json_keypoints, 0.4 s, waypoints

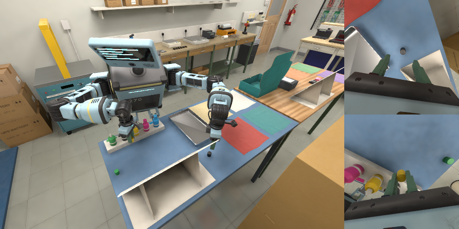R 461 -117 94, 0 0 -100, 86 -50 0, 22. L 629 298 108, 0 0 -100, 87 -49 0, 60. Base. Camera 1089 -61 740, -75 22 -63, 29 96 -1
{"right": {"points": [461.7, -116.5, 213.6, 443.3, -106.1, 93.6, 479.3, -127.1, 93.5]}, "left": {"points": [628.9, 298.0, 227.6, 664.4, 278.7, 107.7, 594.2, 317.7, 107.5]}, "base": [0.0, 0.0, 0.000]}

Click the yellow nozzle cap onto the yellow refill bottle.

{"right": {"points": [404.2, -99.0, 265.4, 394.8, -94.4, 145.5, 412.1, -104.5, 145.4]}, "left": {"points": [628.6, 298.4, 228.1, 664.1, 279.0, 108.2, 593.9, 318.0, 108.0]}, "base": [-0.1, 0.2, 0.000]}
